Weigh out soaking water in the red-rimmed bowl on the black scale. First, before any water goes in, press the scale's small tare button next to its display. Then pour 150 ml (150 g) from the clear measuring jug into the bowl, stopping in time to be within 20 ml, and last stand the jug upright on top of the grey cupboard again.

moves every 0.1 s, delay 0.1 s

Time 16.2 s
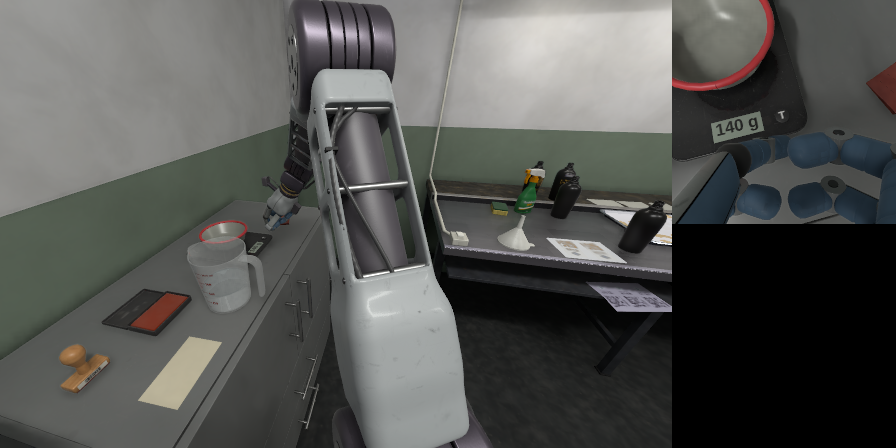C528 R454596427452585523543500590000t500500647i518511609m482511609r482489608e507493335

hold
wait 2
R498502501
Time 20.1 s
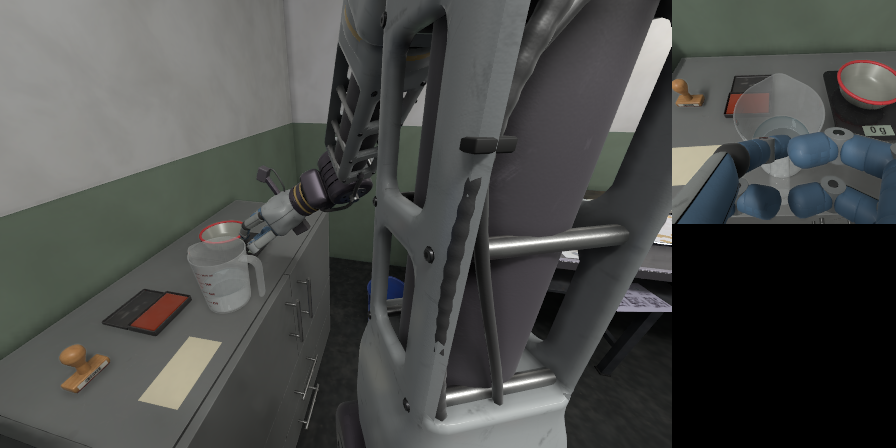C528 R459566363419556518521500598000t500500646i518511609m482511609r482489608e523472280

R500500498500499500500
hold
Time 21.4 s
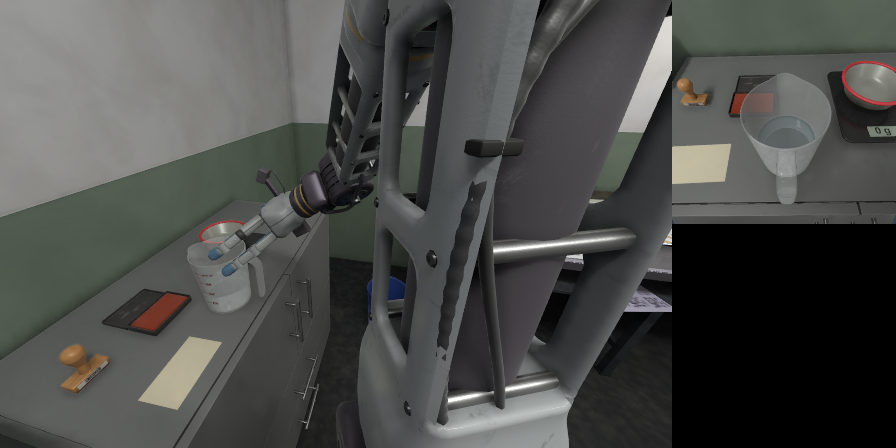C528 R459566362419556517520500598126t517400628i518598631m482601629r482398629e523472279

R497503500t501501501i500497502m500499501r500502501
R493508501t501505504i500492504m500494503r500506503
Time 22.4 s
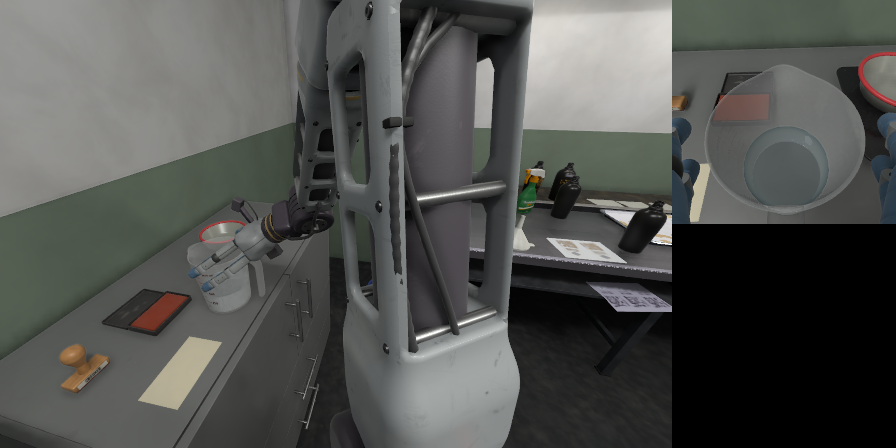C528 R443583366419556517521500598126t518422645i518579644m482579644r482422644e516475297

Rm500496502r500504501
Rm500498501
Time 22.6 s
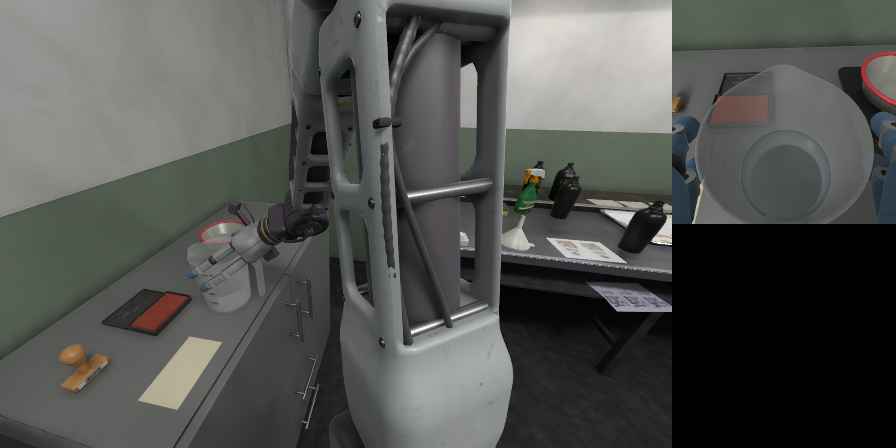C528 R441584367419556517521500598126t518426646i518574646m482574646r482426646e514475300

Rt500502500
Rt500501500i500496501m500495501r500504501
R500500500t500501500i500499500m500499500r500502500
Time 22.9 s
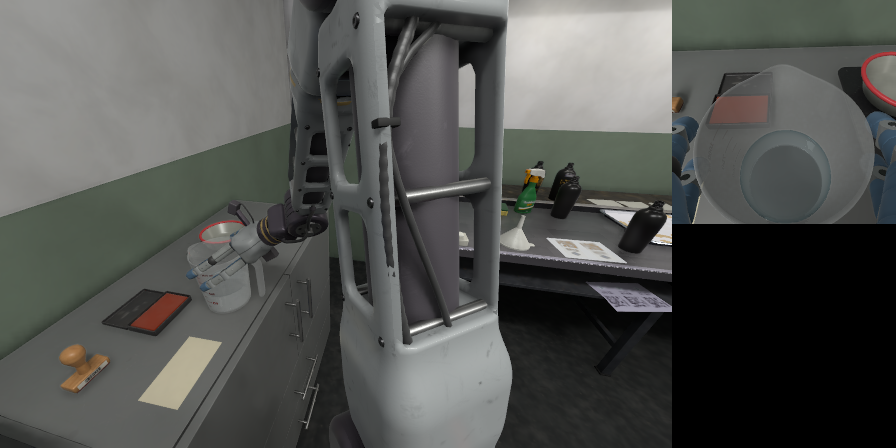C528 R441584367419556517521500598126t518427646i518572647m482572647r482428646e514475300

Rt500504500i500496500m500496500r500505500
Rt500507500i500494499m500495499r500507500
Rt500510500i500491499m500491499r500509500
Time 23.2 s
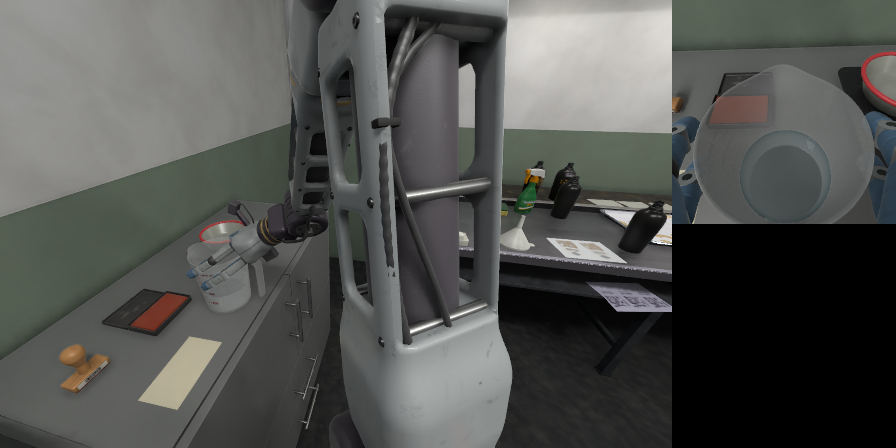C528 R441584367419556517521500598124t518429646i518569647m482569647r482432647e514475300

Rt500511500i500490500m500490500r500511500
Rt500510500i500501500m500490500r500504500
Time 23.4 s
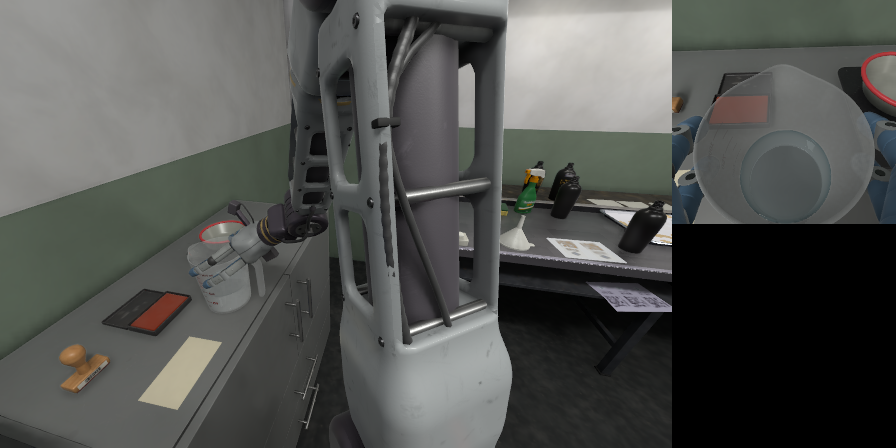C528 R441584367419556517521500598114t518435646i518565646m482563647r482438647e514475300

Rt500499501i500495502m500497501
Rt500508503i500478503m500482502r500517502
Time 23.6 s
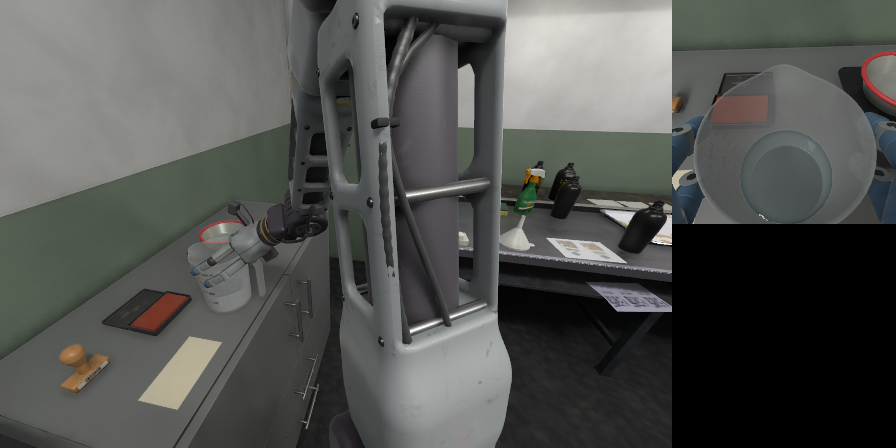C528 R441584367419556517521500598114t518437646i518566646m482562646r482439646e514476300

R500500500t500520504i500461501m500466501r500533501
Rt500530502i500454498m500457498r500543498
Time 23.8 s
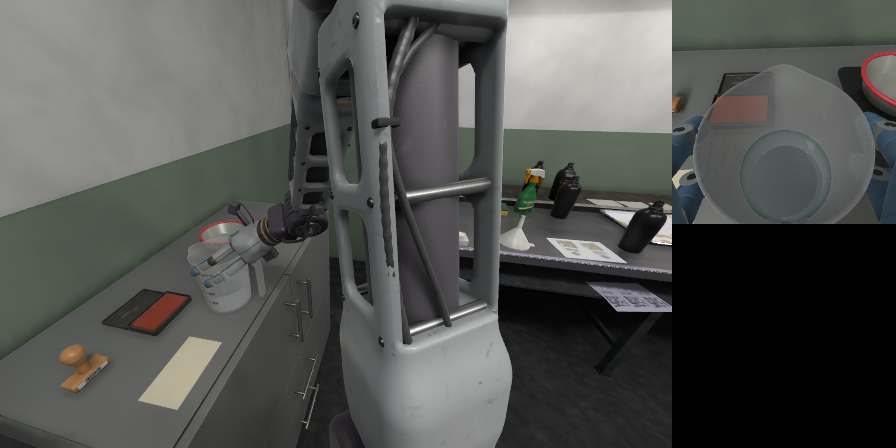C528 R441584367419556517521500598113t518435647i518563646m482561647r482439647e514476300

Ri500456499
hold
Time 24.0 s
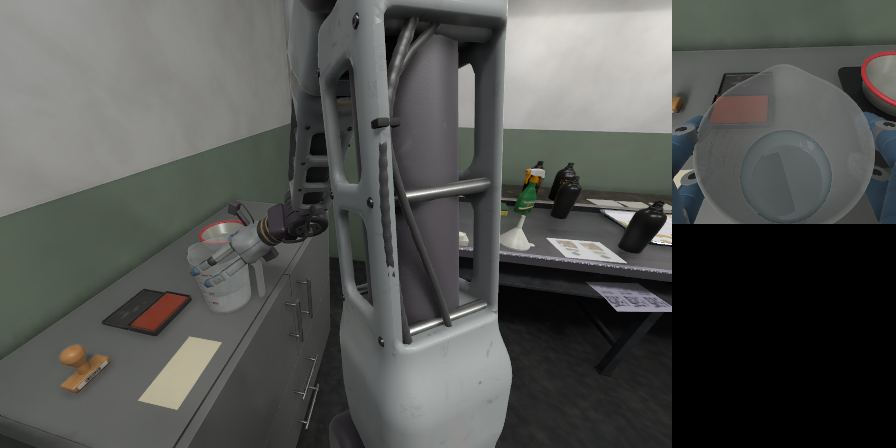C528 R441584367419556517521500598111t518436647i518563646m482560647r482440647e514476300

Rt500527502i500456499
hold
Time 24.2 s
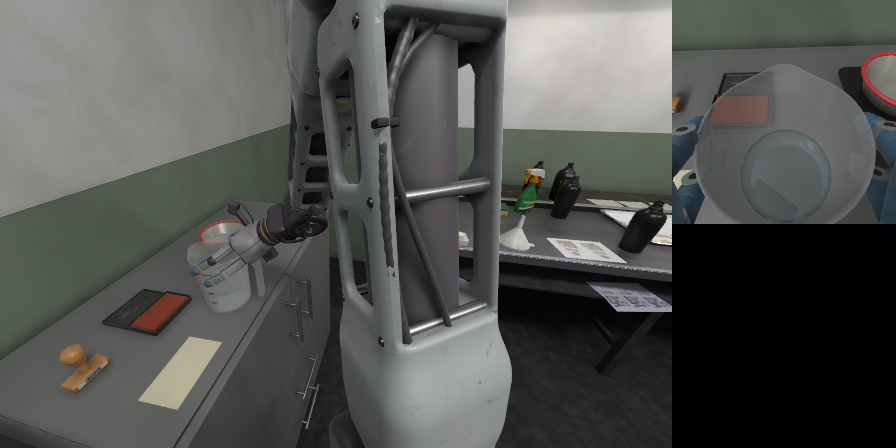C528 R441584367419556517521500598111t518436647i518563646m482560647r482441647e514476300

hold
R501495500
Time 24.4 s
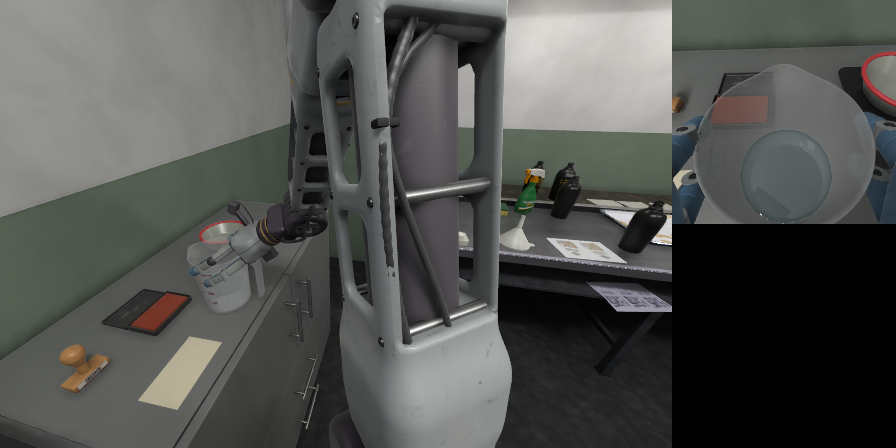C528 R441584367419556517521500598111t518436647i518563646m482560647r482441647e514476300

R501488500
R500477500
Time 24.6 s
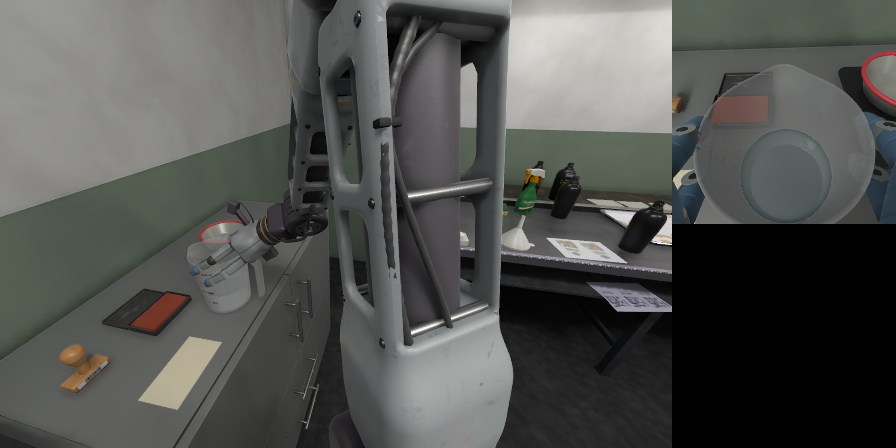C528 R441583367419556517521500598111t518436647i518563646m482560647r482441647e514475300

R500471500
R501473500
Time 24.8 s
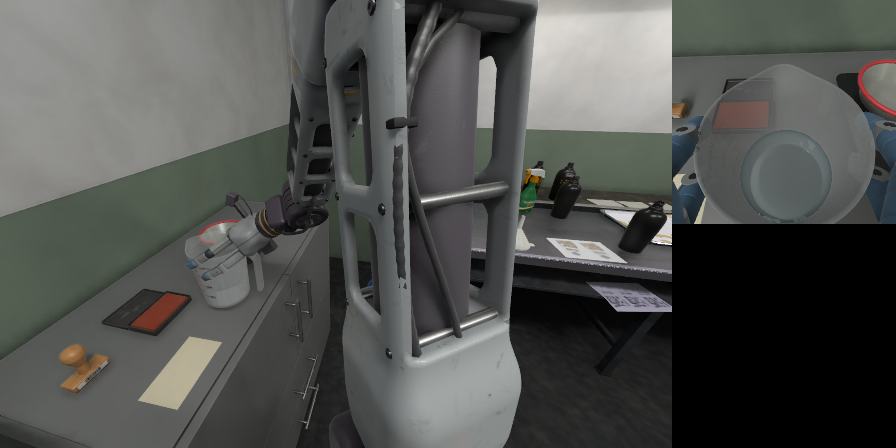C528 R441578367419556517521500598111t518436647i518563646m482560647r482441647e516474296

R501481500
R500491500
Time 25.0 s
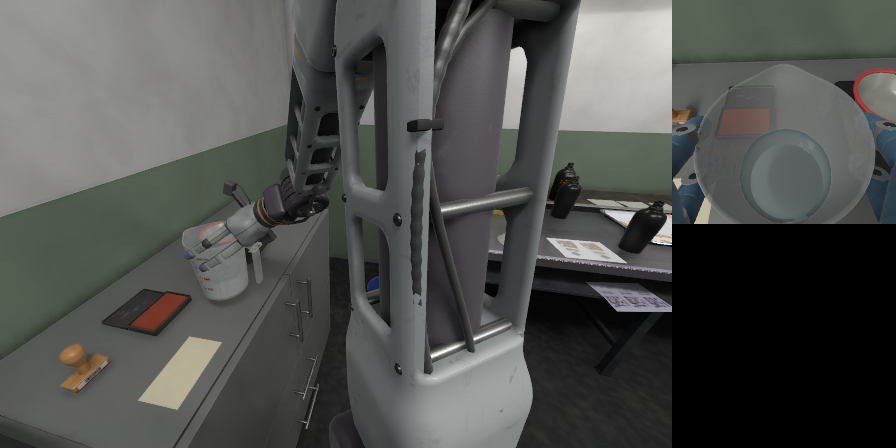C528 R441573367419556517521500598111t518436647i518563646m482560647r482441647e517473292

hold
hold
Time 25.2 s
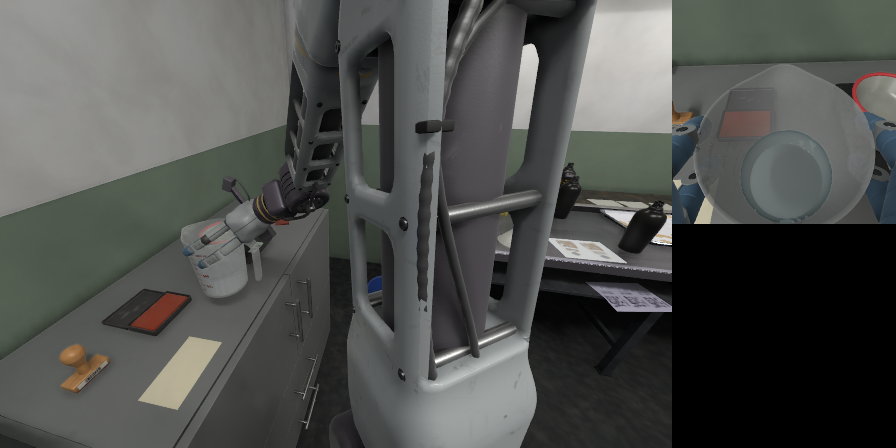C528 R441572367419556517521500598111t518436647i518563646m482560647r482441647e518473290

hold
R501498505500500498500
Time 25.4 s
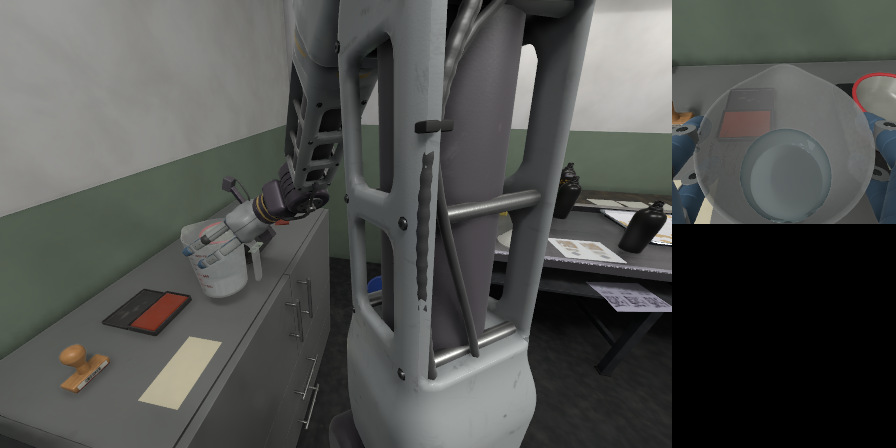C528 R441572367419556517521500598111t518436647i518563646m482560647r482441647e518473290

R501497512499500496500
R501496522499500493500
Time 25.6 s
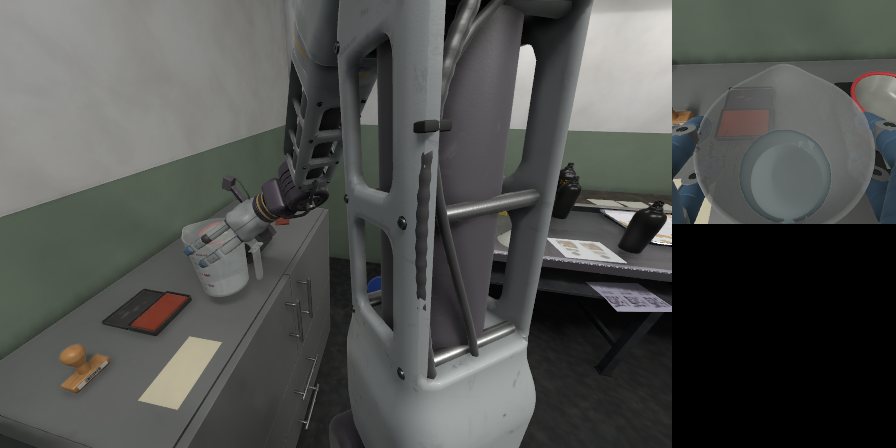C528 R441572368420558517521500598111t518436647i518563646m482560647r482441647e518473290

R502496530498500490500
R502495536497500488500
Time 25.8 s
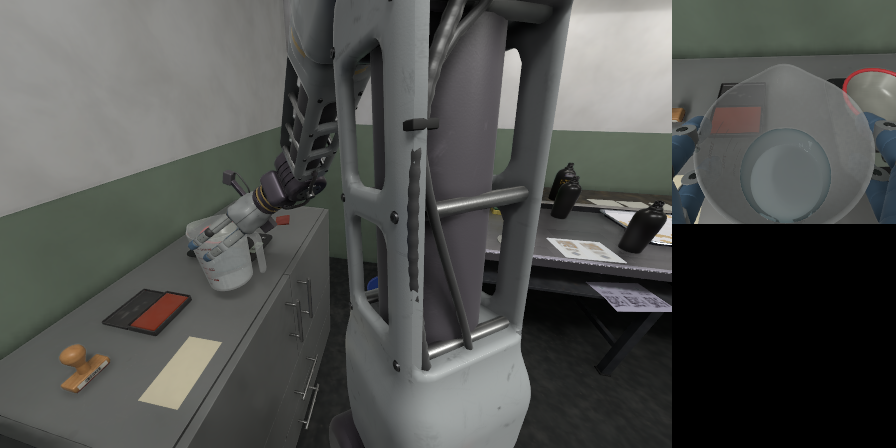C528 R441571373424562516521500598111t518436647i518563646m482560647r482441647e517474292

R502495538497500487500
R502496537498500487500
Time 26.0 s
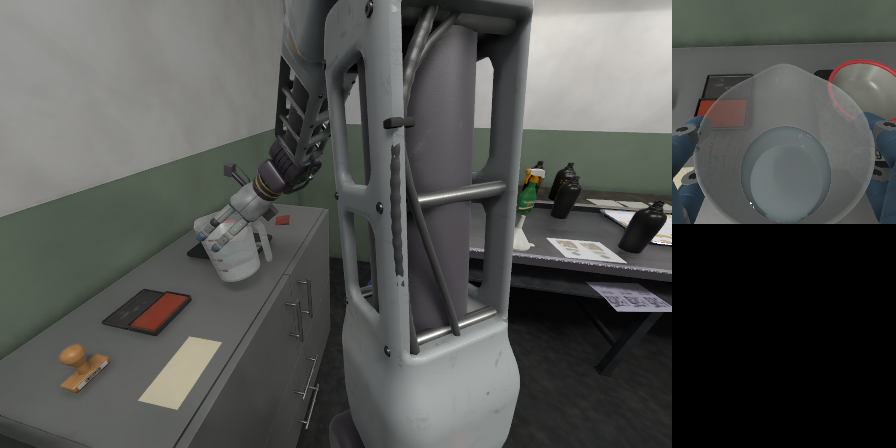C528 R442571381430570514521500598111t518436647i518563646m482560647r482441647e515475297

R502497536498500487500
R502498534497501487500
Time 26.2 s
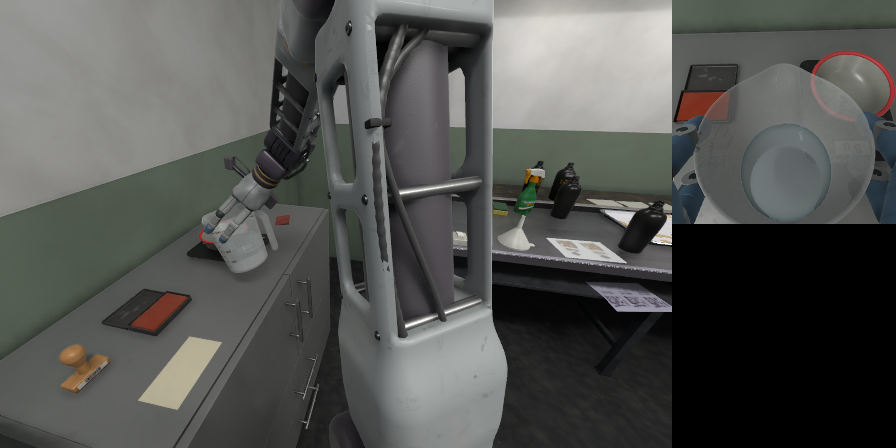C528 R443570389437577513520500598111t518436647i518563646m482560647r482441647e513476302

R501499533497501487500
R501500531498500486500
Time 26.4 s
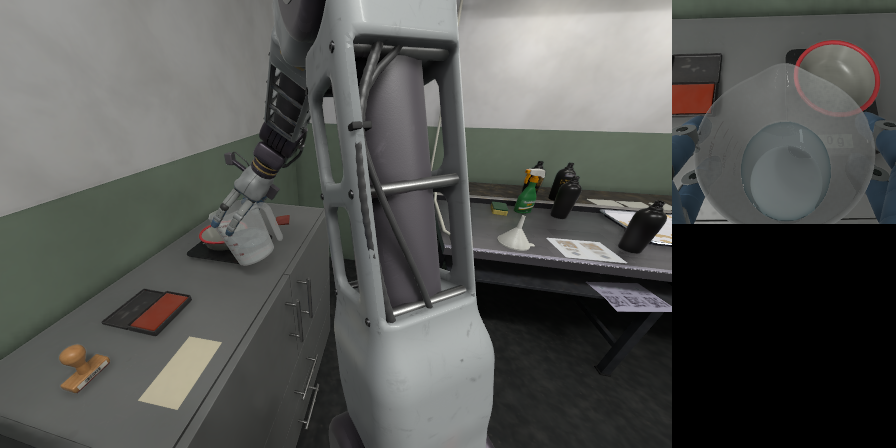C528 R443571396445583511521501598111t518436647i518563646m482560647r482441647e511478308

R501501529498500486500
R501501527497500487500
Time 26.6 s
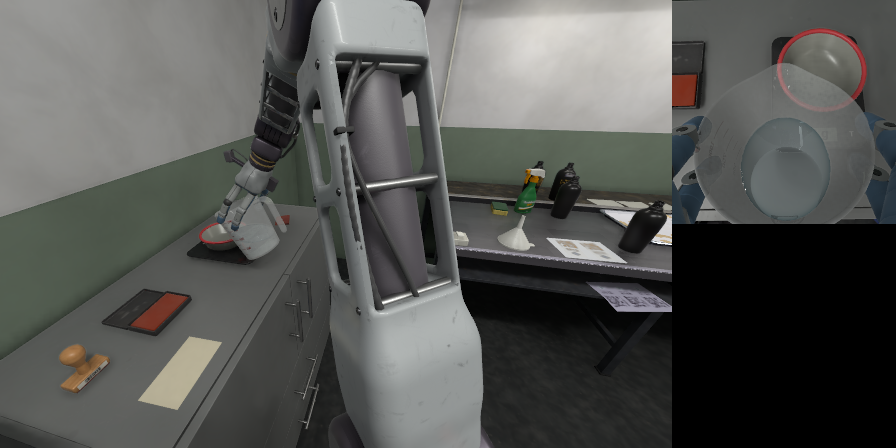C528 R443571403454588510521500598111t518436647i518563646m482560647r482441647e508481314

R500502526497500487500
R500503525498500487500
